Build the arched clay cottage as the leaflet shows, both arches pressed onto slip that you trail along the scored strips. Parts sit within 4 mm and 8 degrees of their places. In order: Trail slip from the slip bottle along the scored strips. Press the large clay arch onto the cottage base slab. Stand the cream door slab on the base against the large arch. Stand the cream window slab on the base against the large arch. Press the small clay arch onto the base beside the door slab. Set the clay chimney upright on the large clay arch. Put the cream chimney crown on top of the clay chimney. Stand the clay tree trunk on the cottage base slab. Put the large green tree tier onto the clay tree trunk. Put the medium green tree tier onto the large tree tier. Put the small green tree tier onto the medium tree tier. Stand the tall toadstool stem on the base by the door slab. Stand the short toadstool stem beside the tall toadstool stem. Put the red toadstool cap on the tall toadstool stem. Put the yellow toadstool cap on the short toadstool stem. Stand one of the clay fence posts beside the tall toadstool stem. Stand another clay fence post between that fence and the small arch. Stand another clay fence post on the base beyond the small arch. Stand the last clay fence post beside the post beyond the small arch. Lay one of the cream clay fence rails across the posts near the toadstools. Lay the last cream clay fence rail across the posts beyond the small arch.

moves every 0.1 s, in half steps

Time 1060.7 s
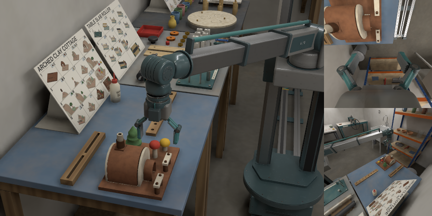C531 R496683515500600499597500476096e512631534

hold
hold
hold
hold
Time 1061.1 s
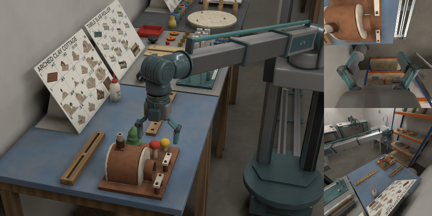C531 R496683515500600499597500476096e512631534

done
